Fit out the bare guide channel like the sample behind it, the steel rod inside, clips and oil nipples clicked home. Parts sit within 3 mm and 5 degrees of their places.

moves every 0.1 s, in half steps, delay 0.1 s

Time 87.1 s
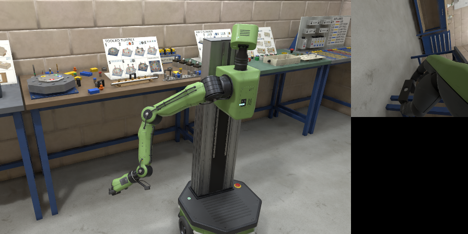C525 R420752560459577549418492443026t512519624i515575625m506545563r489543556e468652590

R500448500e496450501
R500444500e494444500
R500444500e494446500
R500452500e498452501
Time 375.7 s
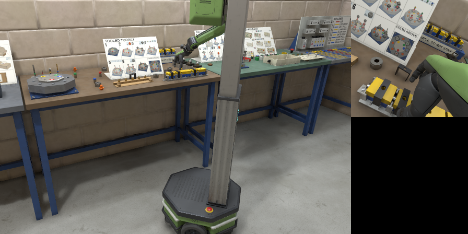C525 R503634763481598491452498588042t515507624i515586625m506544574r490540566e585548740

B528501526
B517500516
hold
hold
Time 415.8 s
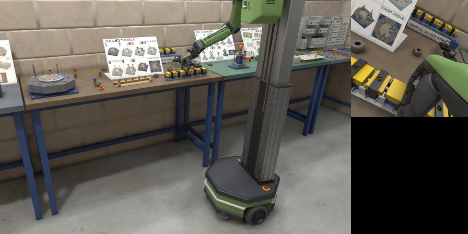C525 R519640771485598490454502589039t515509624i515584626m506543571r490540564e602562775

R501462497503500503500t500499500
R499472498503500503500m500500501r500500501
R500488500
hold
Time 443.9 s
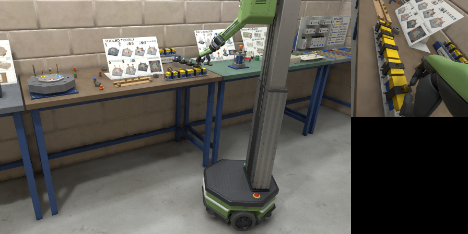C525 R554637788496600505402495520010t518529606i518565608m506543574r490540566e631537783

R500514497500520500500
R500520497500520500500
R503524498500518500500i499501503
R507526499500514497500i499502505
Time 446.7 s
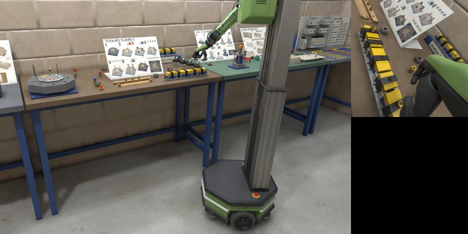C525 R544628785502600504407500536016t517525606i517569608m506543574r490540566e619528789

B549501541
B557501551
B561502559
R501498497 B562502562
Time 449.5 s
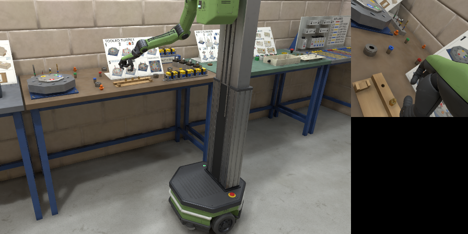C525 R414636731491599506411489545016t517525606i517569608m506543574r490540566e511568741

R502522502
hold
R500498502500500500500
hold
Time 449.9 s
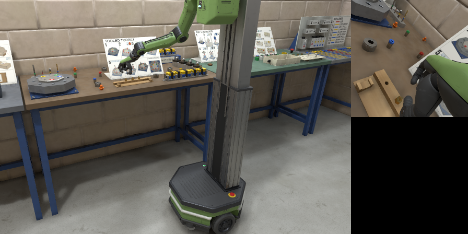C525 R414640731494600505413492549016t517525606i517569608m506543574r490540566e507572735

R500502500
R502518502
R505536503498498498500
R502542502498496498500
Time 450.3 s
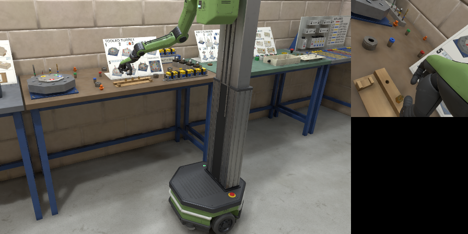C525 R414643731495600505413493549016t517525606i517569608m506543574r490540566e507572735

R500542500498496498500t500502500i500496500
R500538500498496498500t501503500
R500528500
R500516500t500502499i500496499m500500499r500500499
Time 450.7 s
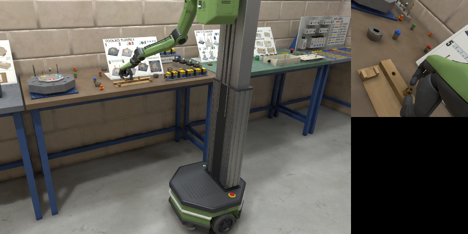C525 R415652731496600503412495547012t517528606i517566608m506543574r490540566e506574731

Rt500501500i500499500m499500500r500500501
R500500500500500500500t500502499i501496499r500500499
Rt501507498i502492497m500500497r500500497
Rt501513495i502487494
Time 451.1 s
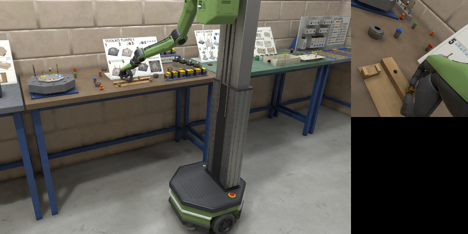C525 R415653731496600502412496546008t517530606i518562607m506543574r490540565e505575729

Rt502516493i503485492m501500497r500500497
Rm500500497r500500497
R500496500t502516492i503485492m500500497
R500488500t501517490i503484491m500500497r500500497
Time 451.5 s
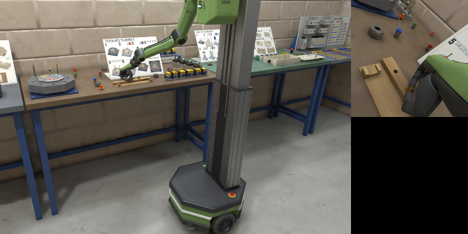C525 R415653731496600502412496546002t518534606i518559606m506543569r490540561e505575729

R500476500500500502500t501517490i503483491m500500497
R502466500502500502500i503483490m500500497r500501497
R502460500502502502500
R502454500503502503500m500501498
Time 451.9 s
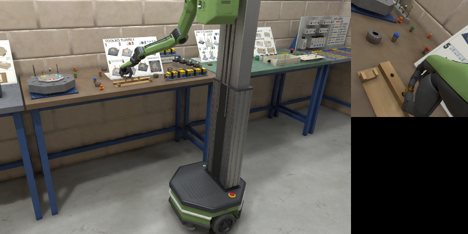C525 R415647731495600504412494547002t518534607i519559608m506543565r490541558e507574732

R502450498503502503500m500501498r500501499
R502454498505502503500
R500464498
R500480498m500501500r500501499
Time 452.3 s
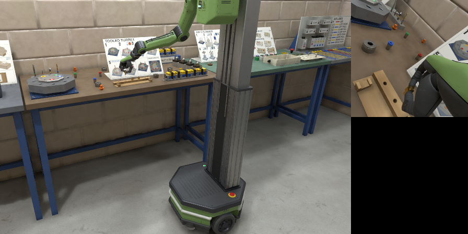C525 R415637731493600506413491548002t518534607i518558608m506544563r490542556e508570737

hold
hold
hold
B496500497
B486500488
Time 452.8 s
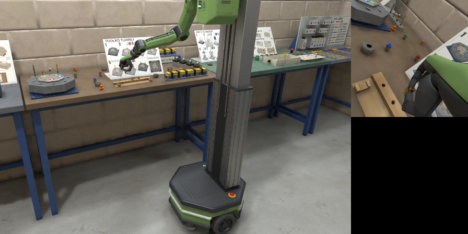C525 R415636731492599507413490548003t518534607i518558608m506545563r490543556e509570739

B472501475
R510498506 B458501463
B448502456
R510494505499500502500 B442503451
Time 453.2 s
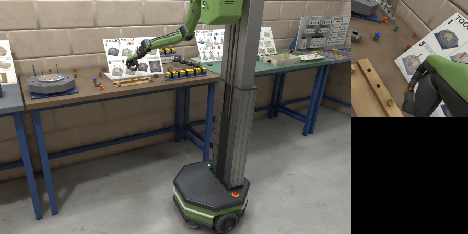C525 R429636744494600508416491553003t518534607i518558608m506545563r490543556e524570745

R504496501 B441503450
B446502455
B454502462
B465501470
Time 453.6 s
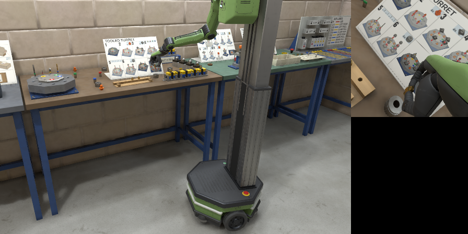C525 R468636771493599508425490565003t518534607i518558608m506545563r490543556e561569758

B479501483
R491502496
hold
hold
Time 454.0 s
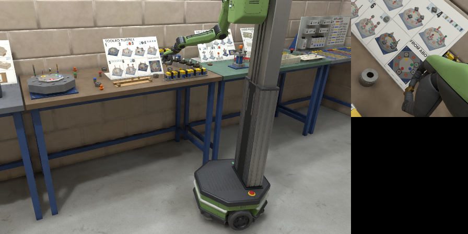C525 R486635780493599508429490570003t518534607i518558608m506545563r490543556e577569762

hold
hold
hold
hold
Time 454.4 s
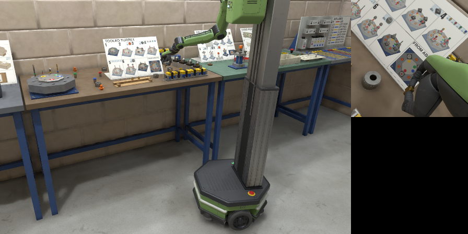C525 R483636779494599508429490569003t518534607i518558608m506545563r490543556e576570761

hold
R496480497504494503500
R502458495507486505500
R519440481512472505500
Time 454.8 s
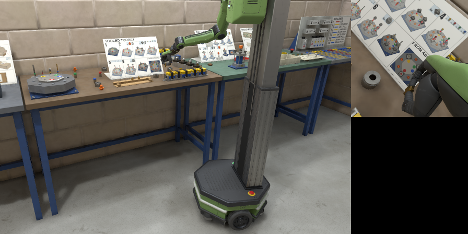C525 R483634779493599509428489568003t518534607i518558608m506545563r490543556e577569762

R538440461511462503500
R558466444504462500500
R573502438495470496500
R571536450489488492500
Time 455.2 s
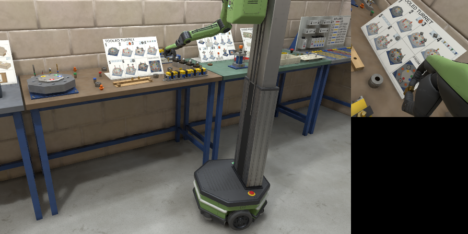C525 R491623772488598513414483548003t518534607i518558608m506545563r490543556e586558773

R557558467485504492500
R538560482486510494500
R521546493491512496500
R510524497
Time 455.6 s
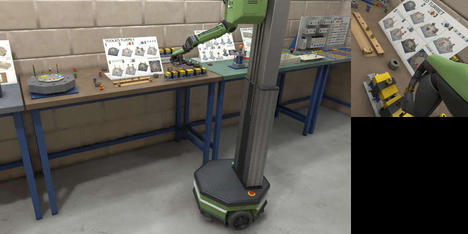C525 R503633764493600504412492547003t518534607i518558608m506545563r490543556e595560770

R504508498
R502502499500500500500
hold
hold
